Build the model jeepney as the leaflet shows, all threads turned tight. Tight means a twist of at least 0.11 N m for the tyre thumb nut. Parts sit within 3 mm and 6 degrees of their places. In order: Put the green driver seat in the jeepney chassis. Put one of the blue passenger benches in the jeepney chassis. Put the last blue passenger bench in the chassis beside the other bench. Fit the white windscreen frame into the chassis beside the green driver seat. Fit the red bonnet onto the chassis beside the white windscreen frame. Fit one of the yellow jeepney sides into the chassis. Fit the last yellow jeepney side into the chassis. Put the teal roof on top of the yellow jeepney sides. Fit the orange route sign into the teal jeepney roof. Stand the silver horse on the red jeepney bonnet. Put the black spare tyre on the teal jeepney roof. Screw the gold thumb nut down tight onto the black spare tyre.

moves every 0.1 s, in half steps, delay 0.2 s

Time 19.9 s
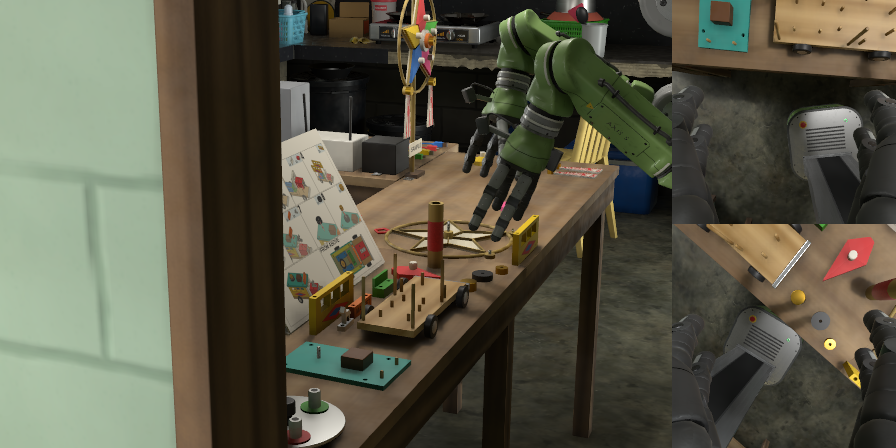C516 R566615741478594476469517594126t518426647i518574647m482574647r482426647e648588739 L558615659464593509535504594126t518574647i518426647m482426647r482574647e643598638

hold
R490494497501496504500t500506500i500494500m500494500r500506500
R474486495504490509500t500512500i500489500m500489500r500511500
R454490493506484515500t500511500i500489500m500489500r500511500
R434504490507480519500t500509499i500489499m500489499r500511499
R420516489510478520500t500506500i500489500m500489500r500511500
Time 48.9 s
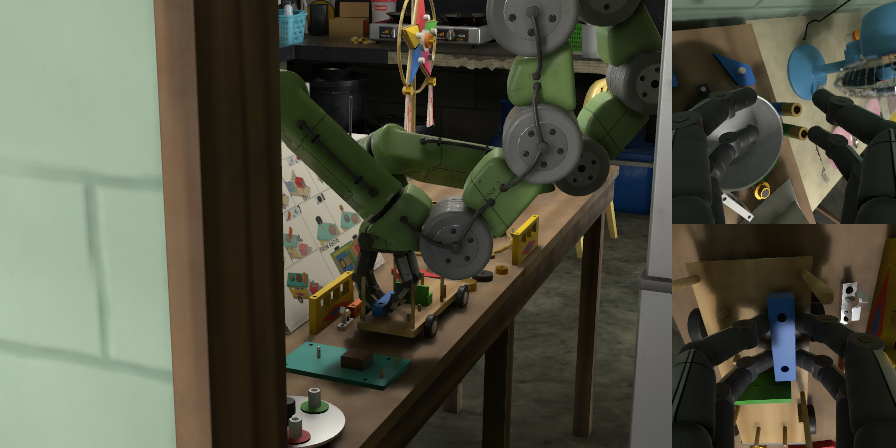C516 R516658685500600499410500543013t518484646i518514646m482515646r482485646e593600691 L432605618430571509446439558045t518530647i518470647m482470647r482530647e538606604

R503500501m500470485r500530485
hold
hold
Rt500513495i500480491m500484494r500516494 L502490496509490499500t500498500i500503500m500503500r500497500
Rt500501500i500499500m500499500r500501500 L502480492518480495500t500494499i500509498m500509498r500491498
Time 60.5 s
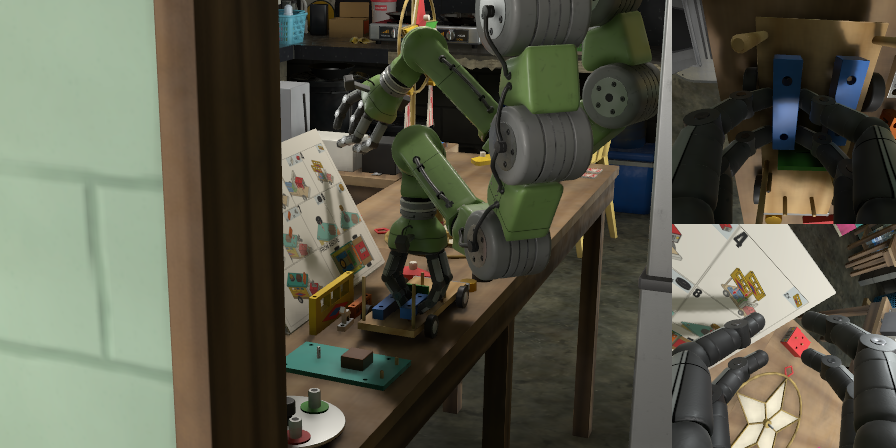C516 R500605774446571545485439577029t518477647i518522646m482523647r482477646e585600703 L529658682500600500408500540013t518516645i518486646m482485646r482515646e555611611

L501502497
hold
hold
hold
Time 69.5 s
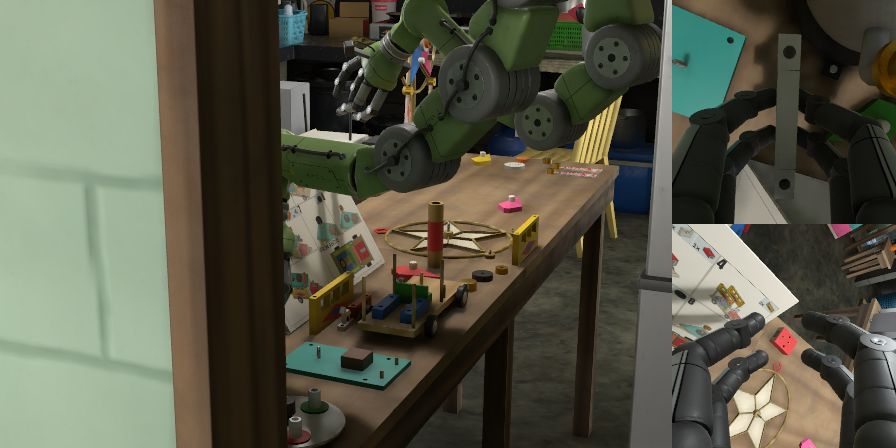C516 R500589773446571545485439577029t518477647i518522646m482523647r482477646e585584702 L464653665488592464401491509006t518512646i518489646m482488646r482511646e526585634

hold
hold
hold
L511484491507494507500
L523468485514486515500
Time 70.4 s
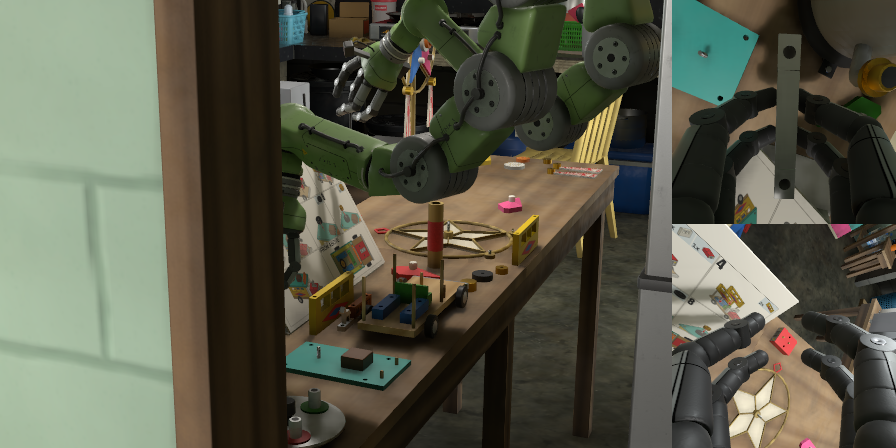C516 R500589774446571545485439577029t518477647i518522646m482523647r482477646e586584702 L468644665483594471402482499006t518512646i518489646m482488646r482511646e533588628

R500500500 L542460532530480514500
L545460533530482509500
L550458532532482505500
L554456532533480502500
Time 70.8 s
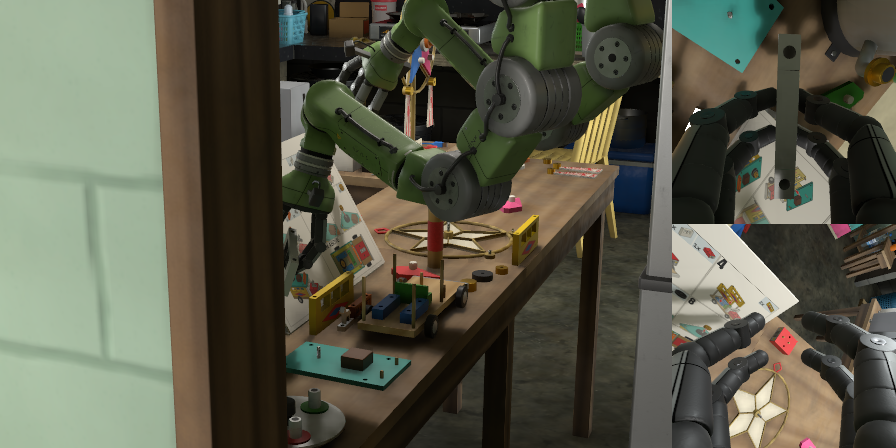C516 R500589774446571545485439577029t518477647i518522646m482523647r482477646e585584703 L478634672472596491407471477006t518512646i518489646m482488646r482511646e545593619

L557454532532480498500
L560456533529480493500
L564462535527478487500
L567468540524478482500
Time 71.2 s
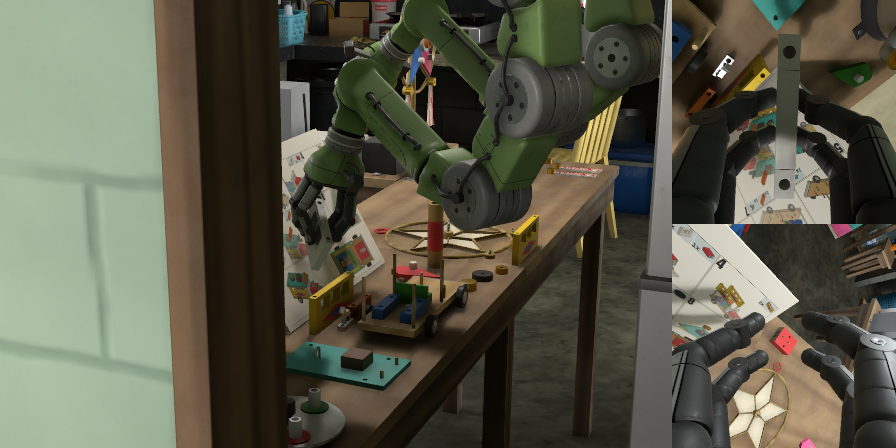C516 R500589773446571545485439577029t518477647i518522646m482523647r482477646e585584702 L490624680471595510412478457006t518512646i518489646m482488646r482511646e550594615

L568476542515480476500
L568484546510480472500
L567494547504478469500
L566504545496478469500
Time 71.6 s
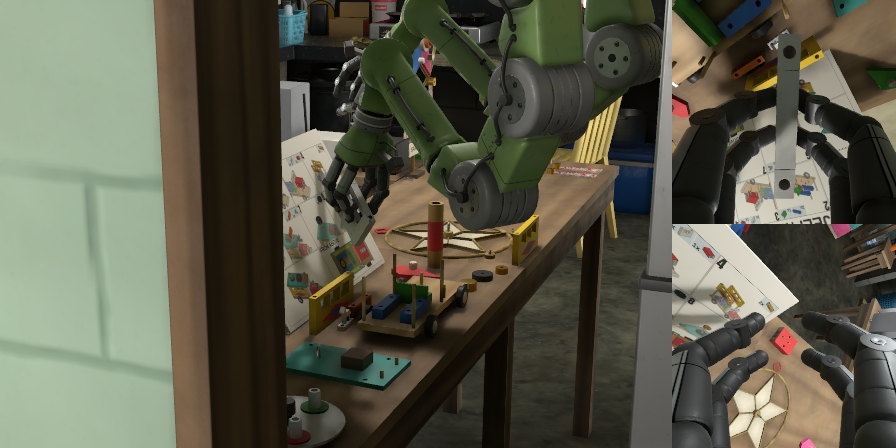C516 R500589773446571545485439577029t518477647i518522646m482523647r482477646e585584702 L505618689482596521419498441006t518512646i518489646m482488646r482511646e550593618

L560510544492480469500
L556516542489480472500
L550520536485478474500
L544526531482478476500
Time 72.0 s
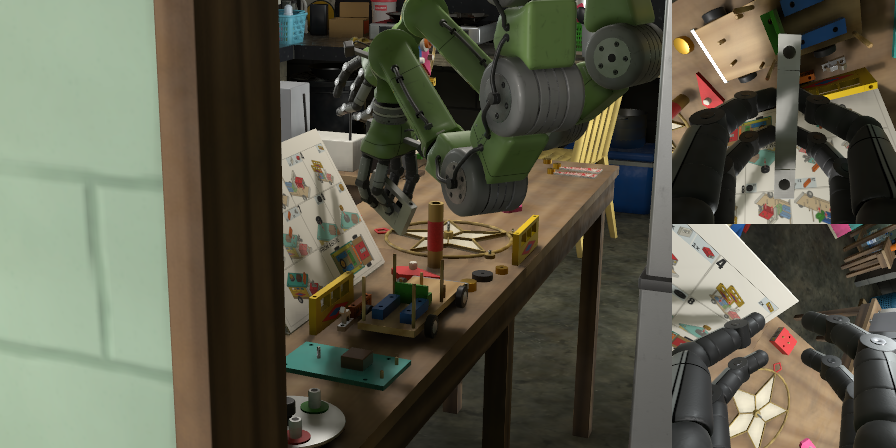C516 R500589774446571545485439577029t518477647i518522646m482523647r482477646e585584702 L520619700501599516432512428006t518512646i518489646m482488646r482511646e547590628

L537530524481478479500
L531536518480476480500
L524548511476478482500
L515558505476480485500
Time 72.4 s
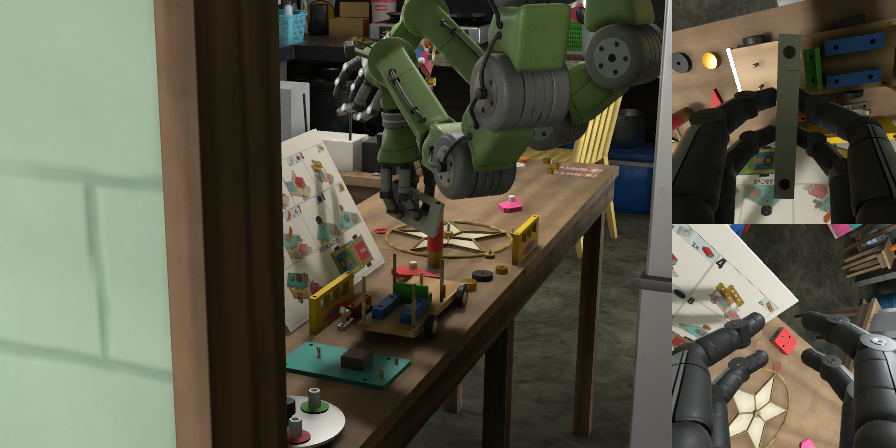C516 R500589774446571545485439577029t518477647i518522646m482523647r482477646e585584702 L528625706515599504445512417006t518512646i518489646m482488646r482511646e546588635

L507566500480484487500
L501570497484490487500
L497562495489496490500
L496546493495500496500
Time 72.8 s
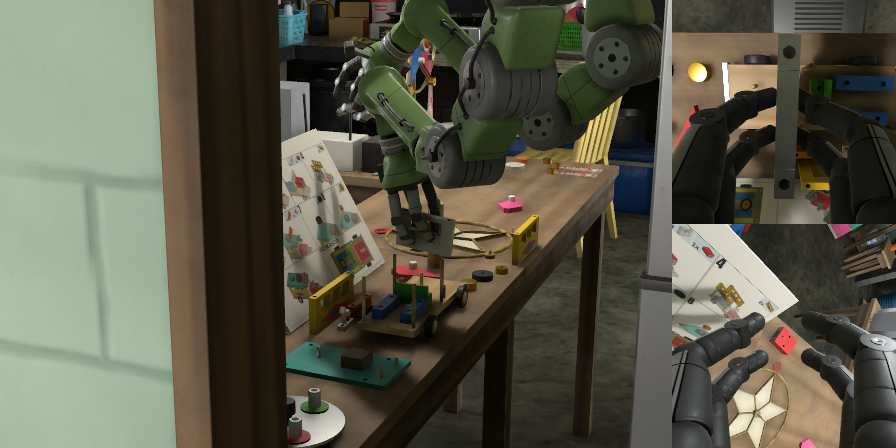C516 R500589774446571545485439577029t518477647i518522646m482523647r482477646e585584702 L532637708528596489460501408006t518512646i518489646m482488646r482511646e543586643

L498524494499502498500
hold
hold
Li500534478m500534479
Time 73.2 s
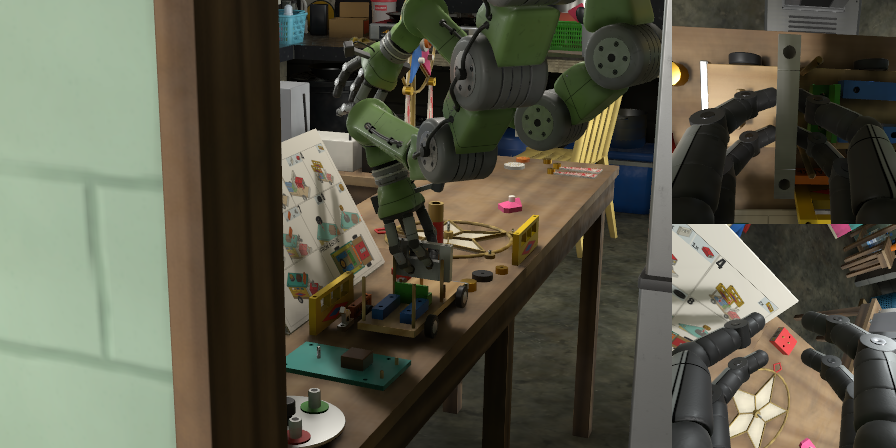C516 R500590774446571545485439577029t518477647i518522646m482523647r482477646e585584702 L532648707533593484461498408006t518512646i518489646m482488646r482511646e541585646

L499498498
L497502499
L497506499
L499510498
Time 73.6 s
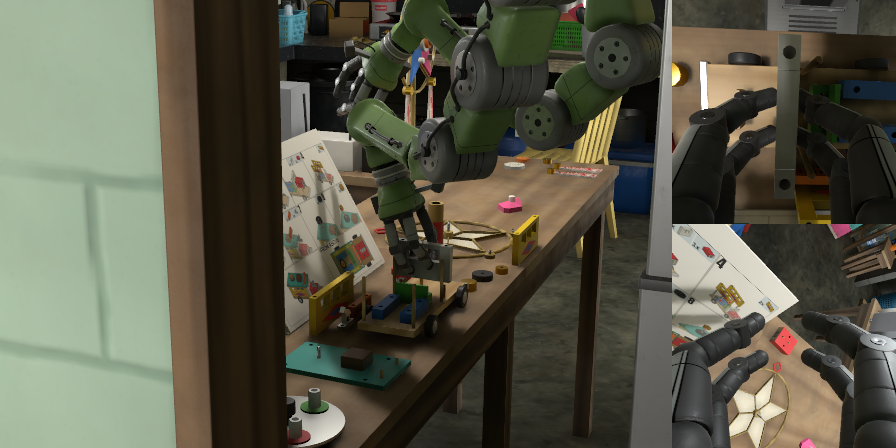C516 R500589774446571545485439577029t518477647i518522646m482523647r482477646e585584702 L532648707533593484461498408006t518512646i518489646m482488646r482511646e541585646

L501514497
L501524497
L501532497500500500500
L501526497
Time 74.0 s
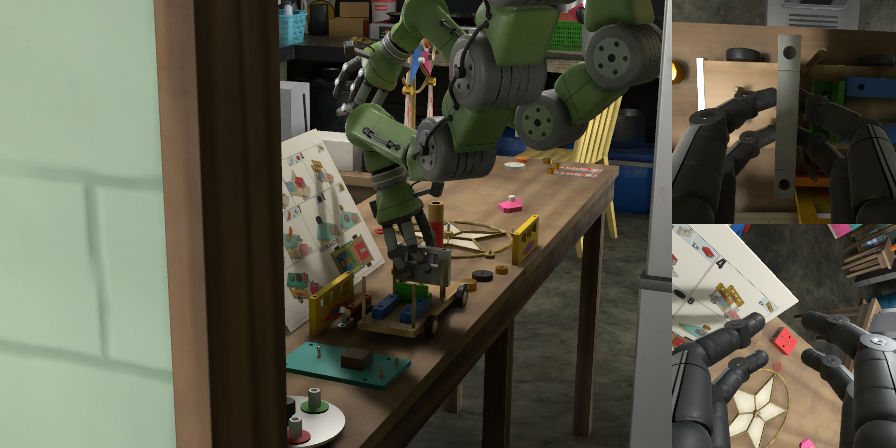C516 R500589774446571545485439577029t518477647i518522646m482523647r482477646e585584702 L531650707533593484461498408006t518512646i518489646m482488646r482511646e540584646

L501512497
hold
hold
R507496503507492496500t500497500i500503501m500502500r500497501 Lt500483492i500527486m500527486r500474487
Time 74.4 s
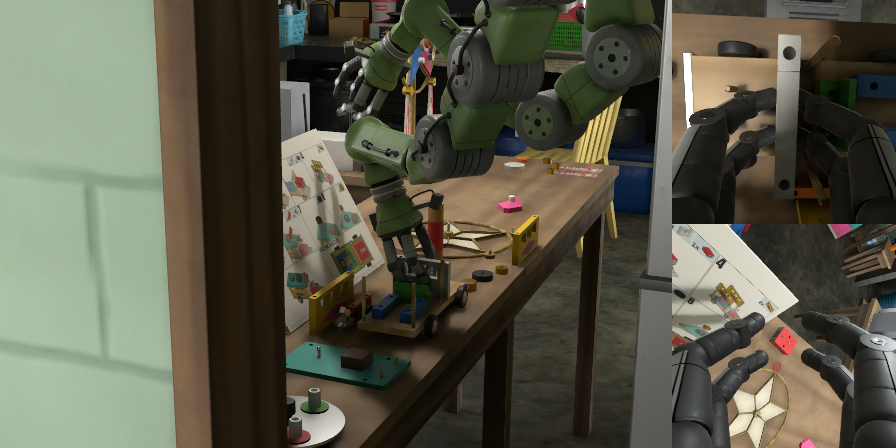C516 R500589774446571545485439577029t518477647i518522646m482523647r482477646e585584702 L531656707533593484461498408006t518512646i518489646m482488646r482511646e540584647

R511496510514484488500t500492500i500509501m500508500r500491501 L501502497500498500500t500494497i500510496m500510496r500491496
R516502513516480485500t500486500i500514501m500513500r500486501 Lt500501500i500499500m500499500r500501500
R517508515518480484500t500483500i500517500m500517500r500483500 Lt500501500m500499500r500501500
R514512515521480484500t500482500i500519500m500519500r500482500 L502502496501502502500t500501500i500498500m500498500r500501500
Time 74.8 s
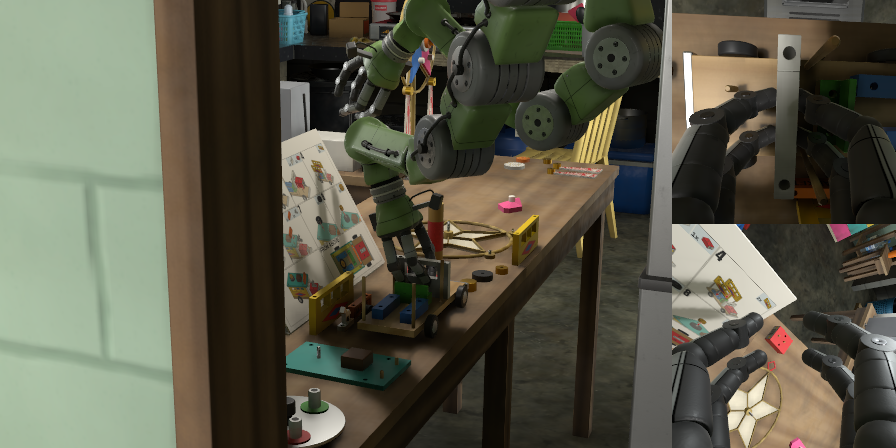C516 R502589775446571546475435572039t518472647i518527647m482527647r482473647e586584703 L531656707533593484461498408008t518513646i518489647m482488647r482512647e540584647

R513514513521480484500t500487499r500486499 Lt500502500i500498500m500498500r500502500
R514518510518480484500i500509499m500509499 Lt500506500i500493500m500494500r500506500
R510520508518478484500 L501494497t500508500i500492500m500493500r500509500
R507522503518478484500 L501480497t500505500r500507500
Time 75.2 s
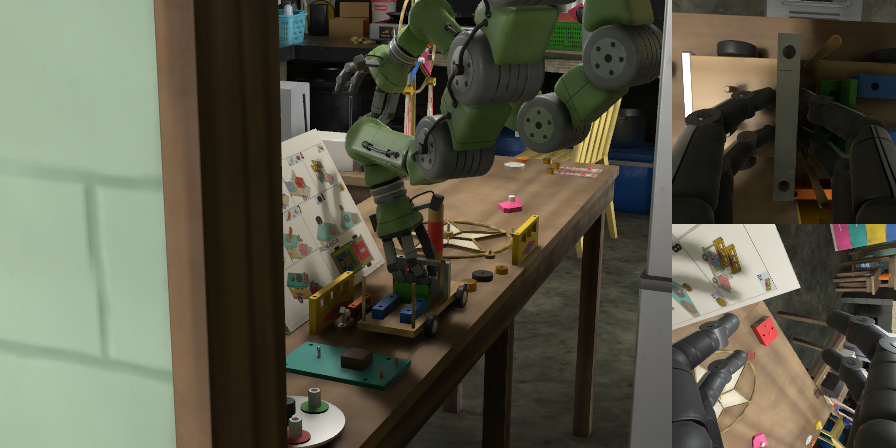C516 R505592779447571547459430558075t518454647i518545647m482545647r482455647e587586703 L531656707533593484461498408012t518514646i518486647m482485647r482514647e540584647

R506522501518480484500t500500501i500501500m500501500 L501464497
R504520499516484487500 L501444497i500499500r500501500
R502514499512486490500 L502430499
R502508496 L502428496503496505500
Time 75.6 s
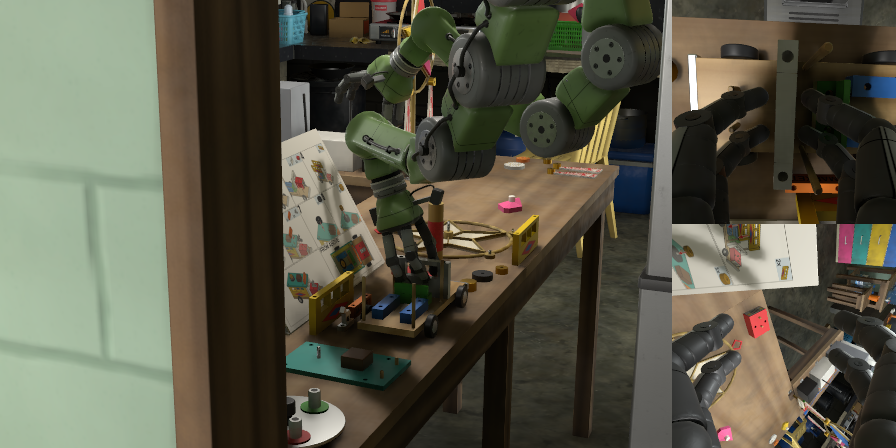C516 R506598781449571548440430539082t518451646i518549646m482549646r482451646e588588701 L531651707533593484461498408027t518521646i518479647m482479647r482521647e540585646

R501500497502498499500 L500432493510492512500
L493430486519488518500
L485426477527482523500
L471424464533478529500
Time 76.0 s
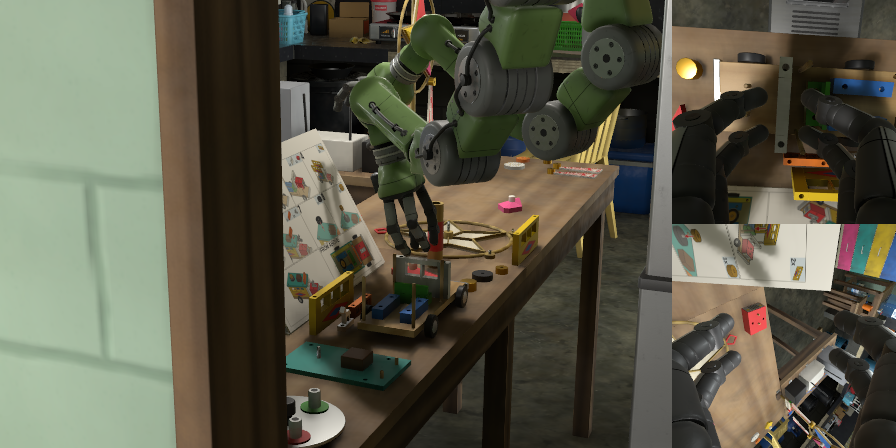C516 R506600781449571549436431533082t518451647i518549646m482549647r482451646e589588701 L531637707529595489464500407027t518521646i518478647m482478647r482521647e542586642

R502498496 L459424453536478534500
L448430443534476537500
L441438438532474539500
L436446435531474540500
